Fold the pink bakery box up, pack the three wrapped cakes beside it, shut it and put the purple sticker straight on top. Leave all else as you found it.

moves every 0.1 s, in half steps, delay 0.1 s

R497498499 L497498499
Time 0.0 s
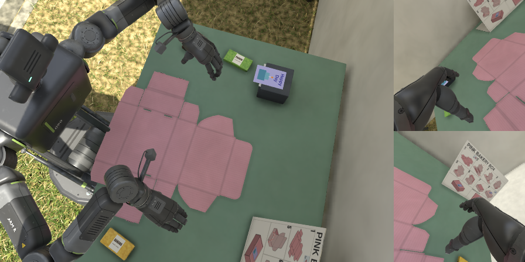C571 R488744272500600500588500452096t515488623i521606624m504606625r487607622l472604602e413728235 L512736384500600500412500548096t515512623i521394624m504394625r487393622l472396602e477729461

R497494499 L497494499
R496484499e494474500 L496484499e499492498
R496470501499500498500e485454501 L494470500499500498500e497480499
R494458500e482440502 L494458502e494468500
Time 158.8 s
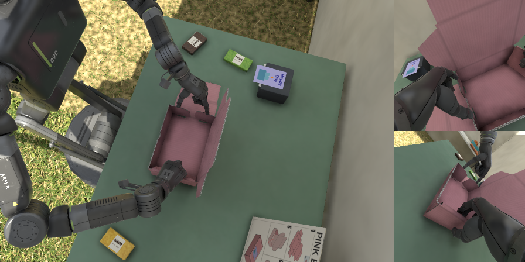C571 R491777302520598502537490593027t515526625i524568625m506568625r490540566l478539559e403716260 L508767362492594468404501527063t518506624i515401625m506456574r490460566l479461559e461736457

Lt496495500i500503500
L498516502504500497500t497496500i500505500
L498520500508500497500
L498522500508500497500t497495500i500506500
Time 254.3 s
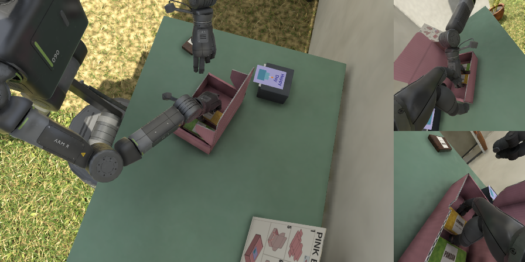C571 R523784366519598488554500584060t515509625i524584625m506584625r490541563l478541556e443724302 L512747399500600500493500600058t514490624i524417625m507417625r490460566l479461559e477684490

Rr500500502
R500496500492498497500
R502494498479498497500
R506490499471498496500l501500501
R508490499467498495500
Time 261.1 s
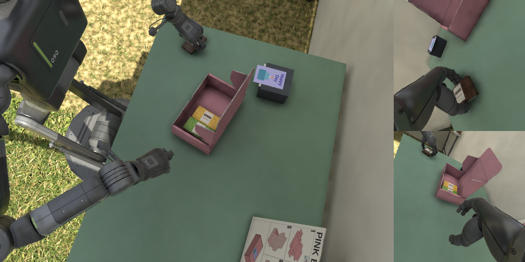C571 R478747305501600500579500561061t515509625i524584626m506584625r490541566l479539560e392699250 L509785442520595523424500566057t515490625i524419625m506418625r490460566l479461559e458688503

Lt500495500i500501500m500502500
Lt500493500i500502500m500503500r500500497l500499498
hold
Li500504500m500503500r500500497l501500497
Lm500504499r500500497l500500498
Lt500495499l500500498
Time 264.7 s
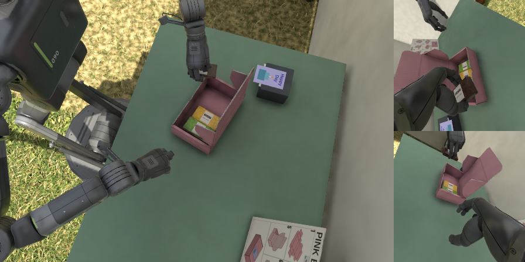C571 R478747305500600500579500561061t515509625i524584626m506584625r490541566l479539560e392700250 L515750390531595504518490598047t515485624i524424625m506423625r490458559l478460554e483686483

L544534457502538498500
L547538461504538497500
L545534463503536495500t501495500
L527520478501522496500
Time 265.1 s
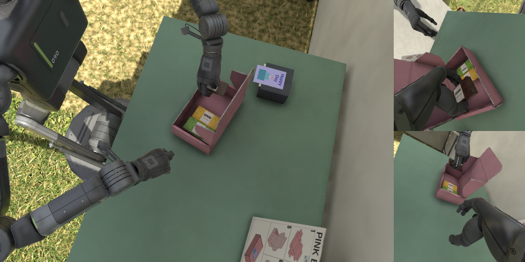C571 R478747305500600500579500561061t515509625i524584626m506584625r490541566l479539560e392700250 L525757379532595498544487589047t515485624i524424625m506423625r490458559l478460554e491691468

L507506493500508498500
hold
hold
hold
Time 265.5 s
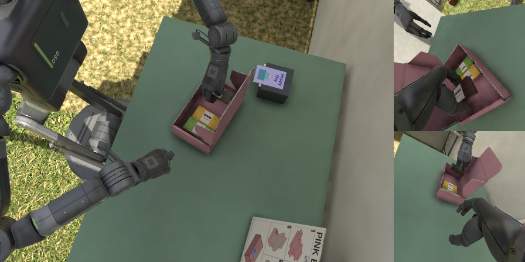C571 R478747304500600500579500561061t515509625i524584626m506584625r490541566l479539560e392700250 L529760376533594495553486584047t515485624i524424625m506423625r490458559l478460554e492693463

hold
L498498502
L498498502
L499498504
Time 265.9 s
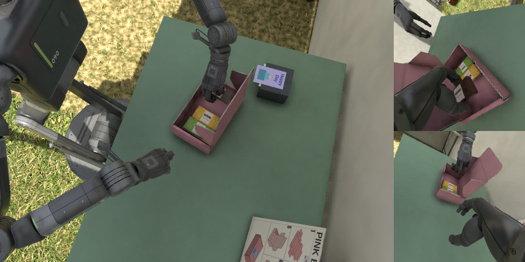C571 R478747305500600500579500561061t515509625i524584626m506584625r490541566l479539560e392700250 L529760376533594495553486584047t515485624i524424625m506423625r490458559l478460554e492693463

hold
hold
hold
L498530498
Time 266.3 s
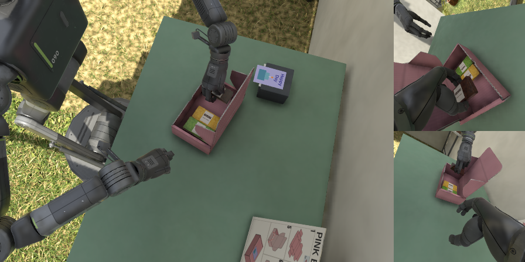C571 R478747305500600500579500561061t515509625i524584626m506584625r490541566l479539560e392700250 L529760376533594495552486584047t515485624i524424625m506423625r490458559l478460554e492693463

L498564498500502500500
L496576499
L498568500498500500500e494530483
L498556500496500501500e494524487
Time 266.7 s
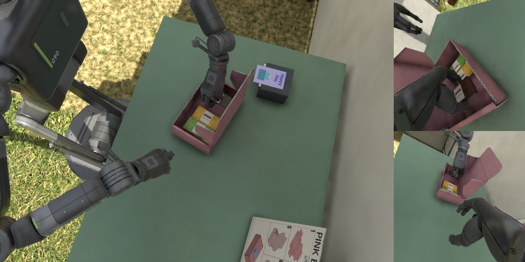C571 R478747305500600500579500561061t515509625i524584626m506584625r490541566l479539560e392700250 L528773376533594495553486584047t515485624i524424625m506423625r490458559l478460553e491699461

L498544502496500501500
L498530502496500503500
L498520502
L498512502
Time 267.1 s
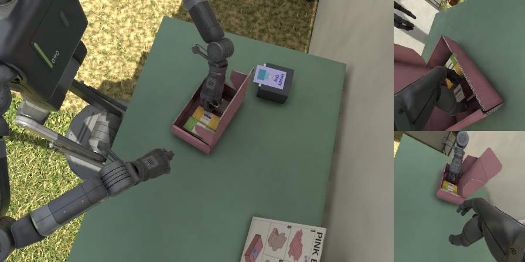C571 R478747305500600500579500561061t515509625i524584626m506584625r490541566l479539560e392700250 L529782376531595492553489584047t515485624i524424625m506423625r490458559l478460553e490704458

L498506500
hold
hold
L500500502500500498500t500496500i499502500
L502500502t500499500i500501500m500501500
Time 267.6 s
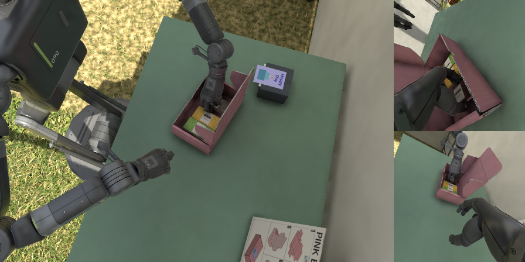C571 R478747305500600500579500561061t515509625i524584626m506584625r490541566l479539560e392699250 L528784376531595492553490584047t515485624i524424625m506423625r490458559l478460553e490705458

Lt500501500i500499500m500499500
Lt500501500i500499500m500498500
Lt500502500i500498500m500498500
L498498502502502498500t500502500i500497500m500497500
